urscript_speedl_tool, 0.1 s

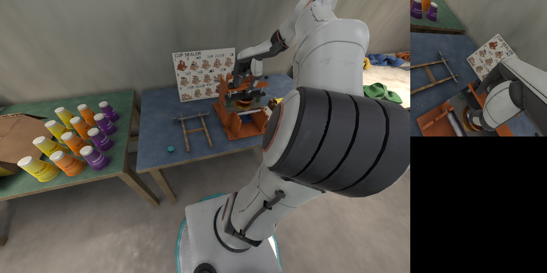R 167 325 565, -2 100 2, -69 -3 72, 24, tips 22 34 176, 21 97 178, 9 62 105, -14 57 93, -30 55 85. Base. Head -15 50. Camera 587, 0 77 64, 100 0 0

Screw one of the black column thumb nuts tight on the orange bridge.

speedl(in_tool([0.025, 0.001, -0.001, 0.00, 0.00, 0.00]), a=5)
rq_move(206)
set_thumb([0.000, 0.000, 0.000])
set_index([0.000, 0.000, 0.000])
set_middle([0.000, 0.000, 0.000])
set_ring([0.000, 0.000, 0.000])
set_little([0.000, 0.000, 0.000])
set_base([0.000, 0.000, 0.00])
set_head([0.00, 0.00])
